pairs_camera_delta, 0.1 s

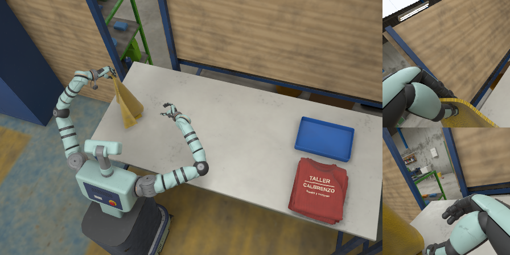R -173 -110 2163, -83 5 56, 26 -84 47, 47, tips 13 9 105, 18 69 105, 3 69 106. L -446 -300 2017, 51 24 83, -57 82 11, 0, tips 11 -29 105, 19 -40 105, 4 -41 106. Base. Camera 2877, -9 -50 -86

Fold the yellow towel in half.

R: position x=+0 y=+0 z=+0 grip=+1 thumb thumb_x=+0 thumb_y=+0 thumb_z=+0 index index_x=+0 index_y=-1 index_z=+0 middle middle_x=+0 middle_y=+0 middle_z=+0 | L: position x=-1 y=-3 z=+1 rotation rx=-4.8 ry=+1.1 rz=-5.4 thumb thumb_x=+4 thumb_y=-20 thumb_z=-7 index index_x=-3 index_y=+13 index_z=-6 middle middle_x=+0 middle_y=+7 middle_z=-4 | base forward=+0 left=+0 turn_left=+0.0
